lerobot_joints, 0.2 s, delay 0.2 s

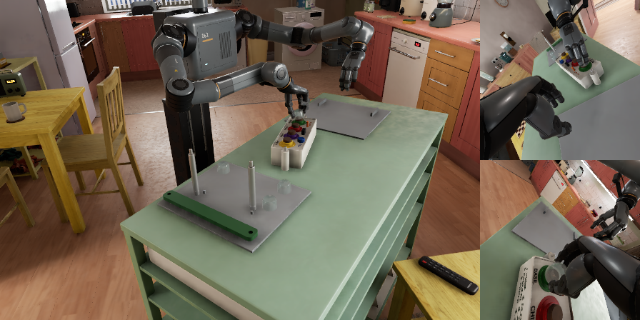R joints 49 45 -62 119 59 -52 -5, 489 56 981, 15 7 -99, 16 98 9, 37, tips 18 19 124, 26 74 125, 6 73 124, -13 42 58. L joints 42 59 -24 90 99 -85 -52, 595 265 1050, 0 0 -100, -17 98 0, 43, tips 16 -17 124, 26 -76 125, 6 -76 124, -13 -40 66. Torso joints 722. Base. Camera 1159 -1084 1512, -57 66 -49, 77 63 -5
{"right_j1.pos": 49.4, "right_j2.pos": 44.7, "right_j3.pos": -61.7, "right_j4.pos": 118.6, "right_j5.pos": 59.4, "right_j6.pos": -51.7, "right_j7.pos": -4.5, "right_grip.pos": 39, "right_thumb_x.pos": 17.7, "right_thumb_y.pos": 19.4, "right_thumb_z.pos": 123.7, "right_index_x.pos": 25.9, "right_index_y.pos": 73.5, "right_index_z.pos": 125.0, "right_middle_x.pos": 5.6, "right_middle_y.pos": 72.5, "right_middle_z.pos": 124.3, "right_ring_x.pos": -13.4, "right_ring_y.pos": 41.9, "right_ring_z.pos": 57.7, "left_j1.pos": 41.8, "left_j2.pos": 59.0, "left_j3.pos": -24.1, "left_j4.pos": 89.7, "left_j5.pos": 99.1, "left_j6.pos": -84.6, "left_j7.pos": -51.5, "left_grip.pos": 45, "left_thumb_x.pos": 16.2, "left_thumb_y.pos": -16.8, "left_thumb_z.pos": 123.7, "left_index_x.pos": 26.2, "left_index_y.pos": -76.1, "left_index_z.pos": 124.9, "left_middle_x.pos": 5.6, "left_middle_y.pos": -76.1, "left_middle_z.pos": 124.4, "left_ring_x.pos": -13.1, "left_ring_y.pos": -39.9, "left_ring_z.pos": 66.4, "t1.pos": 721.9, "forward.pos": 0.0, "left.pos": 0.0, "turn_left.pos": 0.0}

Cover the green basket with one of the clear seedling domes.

{"right_j1.pos": 49.0, "right_j2.pos": 44.3, "right_j3.pos": -62.2, "right_j4.pos": 117.7, "right_j5.pos": 59.0, "right_j6.pos": -51.2, "right_j7.pos": -5.0, "right_grip.pos": 23, "right_thumb_x.pos": 17.7, "right_thumb_y.pos": 25.9, "right_thumb_z.pos": 123.0, "right_index_x.pos": 25.9, "right_index_y.pos": 69.8, "right_index_z.pos": 124.5, "right_middle_x.pos": 5.6, "right_middle_y.pos": 70.1, "right_middle_z.pos": 123.6, "right_ring_x.pos": -13.3, "right_ring_y.pos": 42.0, "right_ring_z.pos": 57.6, "left_j1.pos": 41.8, "left_j2.pos": 59.0, "left_j3.pos": -24.1, "left_j4.pos": 89.7, "left_j5.pos": 99.1, "left_j6.pos": -84.6, "left_j7.pos": -51.5, "left_grip.pos": 45, "left_thumb_x.pos": 16.3, "left_thumb_y.pos": -16.9, "left_thumb_z.pos": 123.7, "left_index_x.pos": 26.5, "left_index_y.pos": -76.1, "left_index_z.pos": 124.9, "left_middle_x.pos": 5.6, "left_middle_y.pos": -76.2, "left_middle_z.pos": 124.4, "left_ring_x.pos": -13.3, "left_ring_y.pos": -40.1, "left_ring_z.pos": 65.7, "t1.pos": 722.0, "forward.pos": 0.0, "left.pos": 0.0, "turn_left.pos": 0.0}
